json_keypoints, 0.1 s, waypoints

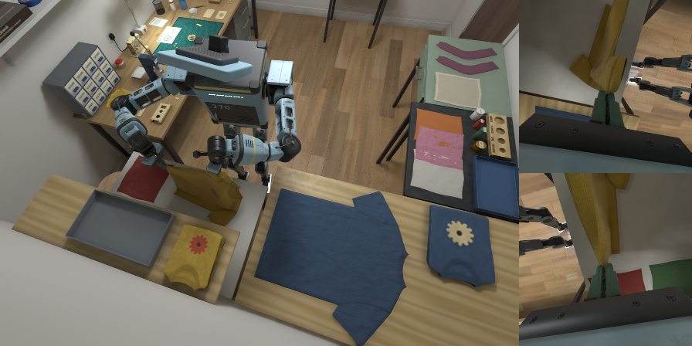R 438 -284 266, 4 17 -98, 99 -13 2, 4. L 465 29 352, 0 -18 -98, -99 12 -2, 4. Base. Camera 948 386 1382, -43 -15 -89, -18 98 -7
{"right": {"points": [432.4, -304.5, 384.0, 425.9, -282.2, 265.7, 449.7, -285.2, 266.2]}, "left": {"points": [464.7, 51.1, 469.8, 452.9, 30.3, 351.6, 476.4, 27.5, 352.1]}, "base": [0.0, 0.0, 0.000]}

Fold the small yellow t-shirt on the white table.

{"right": {"points": [403.1, -299.4, 399.5, 417.6, -278.7, 281.7, 438.5, -282.0, 285.7]}, "left": {"points": [435.5, 52.0, 484.6, 445.4, 27.7, 367.1, 465.0, 26.0, 370.8]}}
